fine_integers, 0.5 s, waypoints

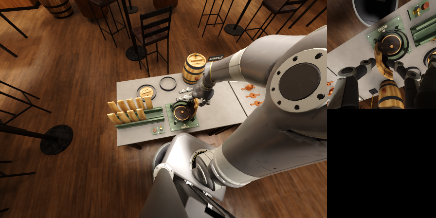R 399 151 280, 0 0 -100, -12 99 0, 28, tips 0 -27 176, 30 124 157, 0 25 178, -30 124 157. Base. Camera -6 184 918, 37 20 -91, 47 -88 0
39918,15094,27954,-1957,31314,31,2819,0,-2683,17554,3034,12391,15750,0,2467,17786,-3034,12378,15749,0,0,0

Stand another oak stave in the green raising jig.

36346,26787,30511,3077,31249,-76,2870,0,-2697,17549,3034,12417,15726,0,2499,17778,-3034,12385,15757,-20,0,0
